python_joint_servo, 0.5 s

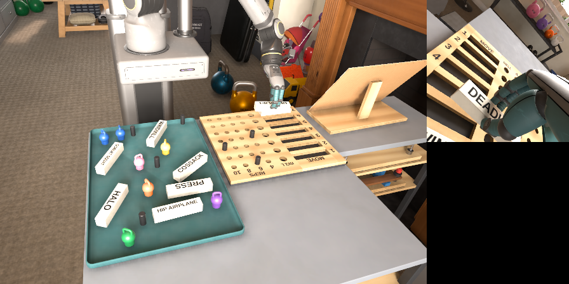R joints -34 48 34 104 97 -59 -49, 349 349 84, 0 -1 -100, 98 -19 0, 20, tips 13 24 104, 17 55 105, 4 56 105. Torso joints 516. Base. Camera 1096 -95 548, -76 26 -60, 29 96 5
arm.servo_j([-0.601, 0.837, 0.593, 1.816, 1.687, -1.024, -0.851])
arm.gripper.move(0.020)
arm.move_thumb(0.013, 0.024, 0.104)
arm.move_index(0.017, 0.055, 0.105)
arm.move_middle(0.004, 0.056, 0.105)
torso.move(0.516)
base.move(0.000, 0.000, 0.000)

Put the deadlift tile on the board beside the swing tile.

arm.servo_j([-0.661, 0.941, 0.575, 1.723, 1.569, -0.949, -0.924])
arm.gripper.move(0.005)
arm.move_thumb(0.014, 0.035, 0.101)
arm.move_index(0.018, 0.048, 0.103)
arm.move_middle(0.004, 0.053, 0.104)
